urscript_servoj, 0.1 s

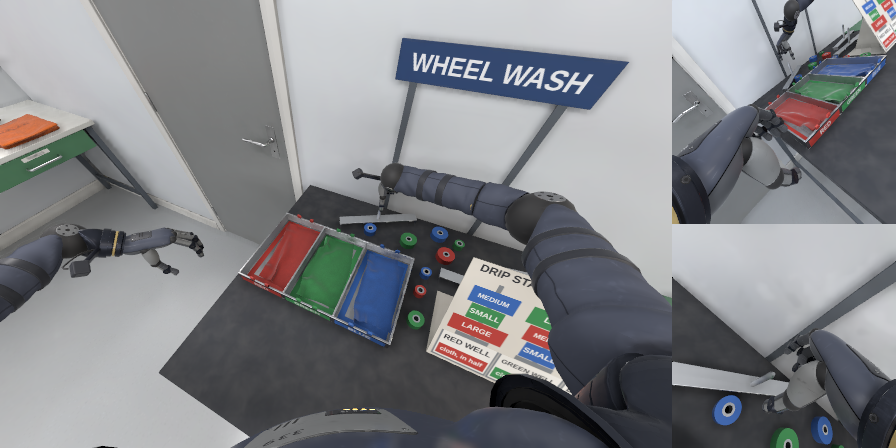R joints 71 34 -90 69 37 -58 77, 703 -262 135, 7 -3 -100, 92 -39 7, 54, tips 15 -2 125, 15 92 126, 6 43 75, -10 40 66, -21 39 60. L joints 42 64 -54 75 129 -64 -69, 504 343 167, -10 -34 -93, -50 83 -25, 60, tips 15 -9 124, 21 -84 125, 4 -84 125, -13 -84 122, -27 -86 109. Torso joints 844. Base. Head -8 50. Camera 126 -10 711, 64 -9 -77, -14 -99 0
servoj([1.2315, 0.5938, -1.5695, 1.2092, 0.6393, -1.0169, 1.3491]) # right
rq_move(110) # right
set_thumb([0.015, -0.002, 0.125]) # right
set_index([0.015, 0.092, 0.126]) # right
set_middle([0.006, 0.043, 0.075]) # right
set_ring([-0.010, 0.040, 0.066]) # right
set_little([-0.021, 0.039, 0.060]) # right
servoj([0.7251, 1.1254, -0.9348, 1.3141, 2.2527, -1.1255, -1.2020]) # left
rq_move(95) # left
set_thumb([0.015, -0.009, 0.124]) # left
set_index([0.021, -0.084, 0.125]) # left
set_middle([0.004, -0.084, 0.125]) # left
set_ring([-0.013, -0.084, 0.122]) # left
set_little([-0.027, -0.086, 0.109]) # left
set_torso([0.844])
set_base([0.000, 0.000, 0.0000])
set_head([-0.1383, 0.8726])

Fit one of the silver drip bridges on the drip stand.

servoj([1.2201, 0.5868, -1.5694, 1.1948, 0.6309, -1.0051, 1.3526]) # right
rq_move(142) # right
set_thumb([0.015, 0.008, 0.125]) # right
set_index([0.015, 0.082, 0.126]) # right
rq_move(97) # left
set_base([0.000, 0.000, -0.0001])
